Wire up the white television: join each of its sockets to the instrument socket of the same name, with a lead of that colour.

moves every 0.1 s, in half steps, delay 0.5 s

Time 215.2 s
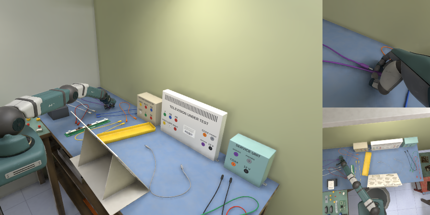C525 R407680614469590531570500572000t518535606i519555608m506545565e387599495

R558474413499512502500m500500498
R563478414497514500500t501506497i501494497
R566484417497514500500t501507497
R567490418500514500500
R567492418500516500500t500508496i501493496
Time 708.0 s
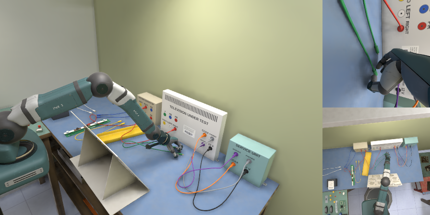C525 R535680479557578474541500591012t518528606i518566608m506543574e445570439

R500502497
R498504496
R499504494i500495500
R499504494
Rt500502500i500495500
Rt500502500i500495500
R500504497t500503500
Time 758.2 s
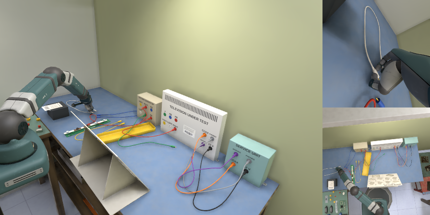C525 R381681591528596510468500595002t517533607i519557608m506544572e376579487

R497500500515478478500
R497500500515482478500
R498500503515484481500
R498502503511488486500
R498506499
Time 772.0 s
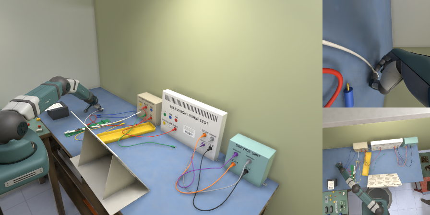C525 R395680605552578536443500582003t517532606i518557608m506543574e380592489

Rt501511495i502489494m500500497
R501500498m500500497
R504490498t501512494m500500497
R507474498i500489494m500500497
R515446497500502500500t502509496i499492496m500500497
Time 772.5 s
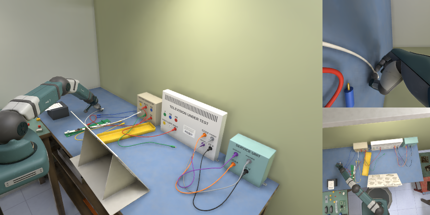C525 R395680605552578536443500582000t518534606i519555608m506543571e380592489

R522426495500504500500t501505497i499495497m500500497
R530418491502504501500m500500497
R537416486503506500500
R542418479506506499500t501506497m500501498
R545420475507506498500
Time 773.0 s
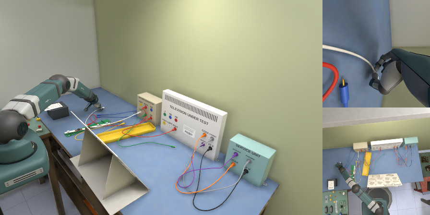C525 R397674605552578535444500583000t517534607i519555609m506544567e381586488

R548424472507508498500
R550426468508508499500
R555434462508510499500
R559440455507510498500
R562448450507510498500
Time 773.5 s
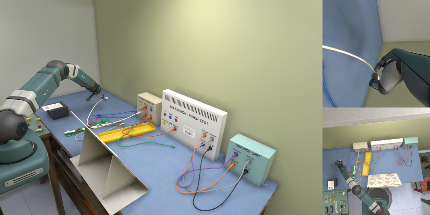C525 R407652600554576536448497585000t517534607i519555608m506544563e384567482

R564454448507512498500
R565458447506512499500
R567460444504512498500
R567470441504512498500
R567484438501514498500
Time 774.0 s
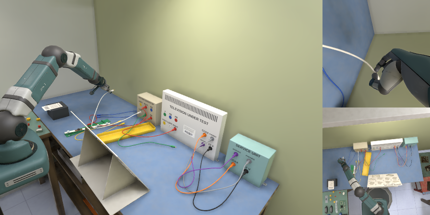C525 R421634589559572537455491589001t517534607i519555608m506545563e389550472

R568496434499514502500
R567504431497514500500
R567508431497514500500
R567508431497514500500
R564508428496514502500
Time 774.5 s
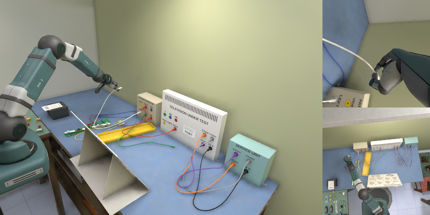C525 R439625574563570533465487593001t517534607i519555608m506545563e394539461

R563510427495516503500
R561516426493516502500
R559520425492514504500
R557522425492516504500
R554522425493516505500
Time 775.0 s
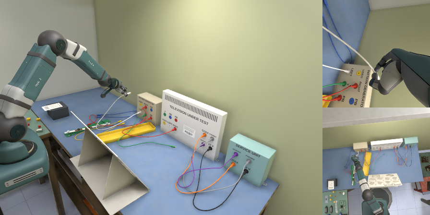C525 R456627554566571523478489597001t517534607i519555608m506545563e399535454

R549520432493514505500
R543516442493512505500
R526510467
R510502487
R502500497498500499500
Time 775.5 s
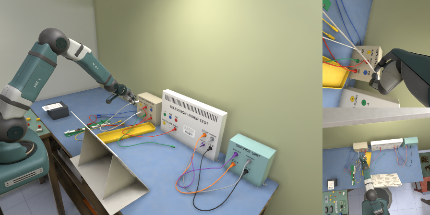C525 R471632534566575509493494600001t517534607i519555608m506545563e404533447

hold
R504500495
R514502483499506502500
R529504467500510503500
R539504454500512503500
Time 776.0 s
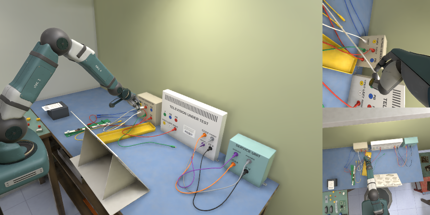C525 R477635526565576503498497600001t517534607i519555608m506545563e406532445

R542506447499514502500
R545508443498514503500
R546508442498514503500
R546506442500514503500
R546506442500516503500
